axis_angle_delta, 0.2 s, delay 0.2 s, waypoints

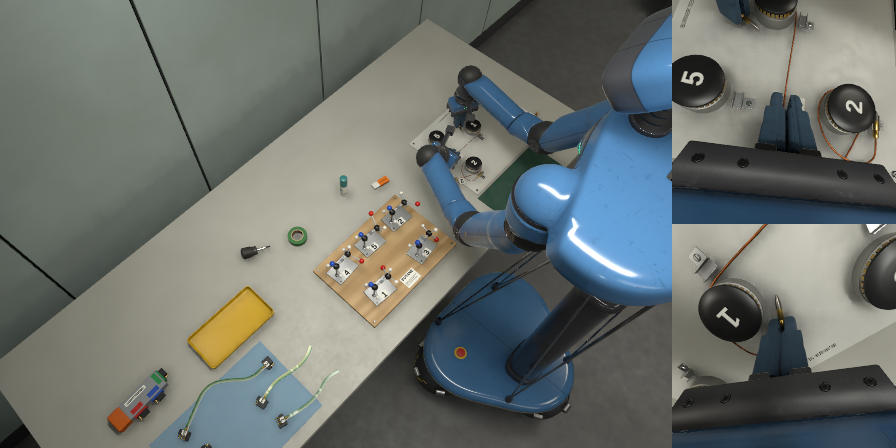R 567 -306 21, 0 0 -100, 49 87 0, 5. L 492 -185 26, 0 -73 -68, -100 0 0, 7. Base. Camera -32 870 1608, 35 -33 -88, -72 -70 -3

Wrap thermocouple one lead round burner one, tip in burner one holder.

right position: -0.7 0.9 0.3; rotation: 0.00 0.00 1.00 14.7; gripper: 0.0
left position: 0.0 -0.6 0.0; rotation: 0.06 -0.30 -0.95 0.5; gripper: 0.0
base: 0.0 0.0 0.0
